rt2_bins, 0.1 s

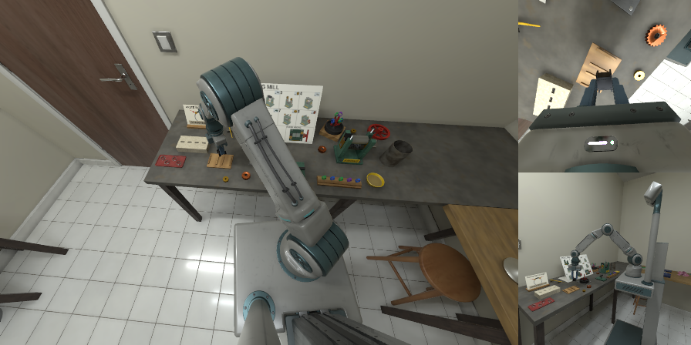R 540 286 919, 1 1 -100, -91 -41 -2, 28. Base. Camera -7 145 1565, 53 -4 -85, -8 -100 0

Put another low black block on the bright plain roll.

0 128 107 136 129 127 112 254 128 128 128
